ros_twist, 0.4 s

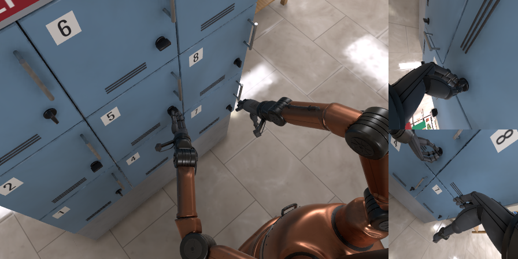R 536 -120 963, 0 0 -100, 100 0 0, 81, tips 13 -10 103, 18 89 104, 3 90 105, -11 90 102. L 744 67 917, 88 -40 25, -15 27 95, 6, tips 12 -29 104, 19 -46 105, 3 -49 105, -10 -49 102. Camera 237 374 2059, 32 -26 -91, -64 -77 -1

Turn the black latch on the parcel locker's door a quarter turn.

right_twist: {linear: {x: 0.000, y: 0.000, z: 0.000}, angular: {x: 0.00, y: 0.00, z: 0.00}}
right_gripper: {position: 0.081}
right_thumb: {thumb_x: 0.000, thumb_y: 0.000, thumb_z: 0.000}
right_index: {index_x: 0.000, index_y: 0.000, index_z: 0.000}
right_middle: {middle_x: 0.000, middle_y: 0.000, middle_z: 0.000}
right_ring: {ring_x: 0.000, ring_y: 0.000, ring_z: 0.000}
left_twist: {linear: {x: -0.011, y: 0.000, z: 0.000}, angular: {x: -0.01, y: 0.00, z: 0.00}}
left_gripper: {position: 0.013}
left_thumb: {thumb_x: -0.003, thumb_y: 0.061, thumb_z: 0.019}
left_index: {index_x: 0.007, index_y: -0.033, index_z: 0.010}
left_middle: {middle_x: -0.001, middle_y: -0.027, middle_z: 0.007}
left_ring: {ring_x: -0.001, ring_y: -0.020, ring_z: 0.001}
